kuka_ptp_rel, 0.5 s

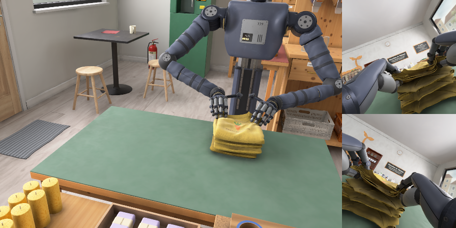R joints 43 36 -97 104 -59 -72 119, 535 -60 76, 81 23 -54, 55 2 83, 0, tips 9 48 121, 22 55 126, 3 62 128, -13 51 122, -28 52 109. L joints 20 36 -67 104 -74 -48 121, 532 64 77, 78 -35 -51, -55 -1 -83, 0, tips 13 -43 123, 23 -56 127, 5 -59 128, -13 -49 122, -28 -49 109. Torso joints 697. Base. Camera 1622 26 583, -87 -25 -43, -30 95 3

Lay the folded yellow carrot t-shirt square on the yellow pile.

R: PTP_REL {A1 1.51, A2 0.19, A3 -0.53, A4 0.64, A5 1.32, A6 -0.14, A7 -0.28}
R: GRIP(17.1)
R: SET_thumb({thumb_x -1.8, thumb_y -42.2, thumb_z 16.7})
R: SET_index({index_x 0.3, index_y 25.0, index_z 8.6})
R: SET_middle({middle_x -0.6, middle_y 14.7, middle_z 4.2})
R: SET_ring({ring_x -0.2, ring_y 10.2, ring_z 0.1})
R: SET_little({little_x 0.3, little_y 10.6, little_z -0.1})
L: PTP_REL {A1 0.61, A2 0.14, A3 0.49, A4 0.73, A5 1.58, A6 0.44, A7 -1.32}
L: GRIP(16.1)
L: SET_thumb({thumb_x -2.6, thumb_y 41.0, thumb_z 16.6})
L: SET_index({index_x 1.0, index_y -26.2, index_z 7.9})
L: SET_middle({middle_x -1.4, middle_y -17.8, middle_z 4.8})
L: SET_ring({ring_x 0.0, ring_y -20.8, ring_z 2.2})
L: SET_little({little_x 0.1, little_y -12.8, little_z -0.1})
